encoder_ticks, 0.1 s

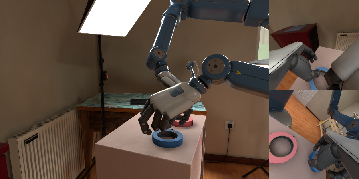R joints -66 124 30 101 158 -37 -124, 645 -335 910, 28 11 -95, -31 95 2, 24, tips 21 35 177, 21 98 178, 9 62 106, -14 57 94, -30 56 85. L joints 48 -1 -60 79 20 -62 62, 771 -294 917, -1 -41 -91, -98 17 -7, 41, tips 21 -35 176, 34 -98 178, 9 -98 178, -14 -57 94, -31 -55 85. Torso joints 447. Camera 1172 228 1177, -51 -84 -19, -86 52 -1
1296,3460,2394,3194,3842,1625,632,24,21,35,177,21,98,178,9,62,106,-14,57,94,-30,56,85,2593,2038,1364,2952,2279,1344,2755,41,21,-35,176,34,-98,178,9,-98,178,-14,-57,94,-31,-55,85,447

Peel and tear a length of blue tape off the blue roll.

1298,3498,2373,3172,3883,1613,571,24,21,35,177,21,98,178,9,62,106,-14,57,94,-30,56,85,2600,2041,1343,2949,2280,1360,2778,42,21,-35,176,34,-98,178,9,-97,178,-14,-57,94,-29,-56,85,447
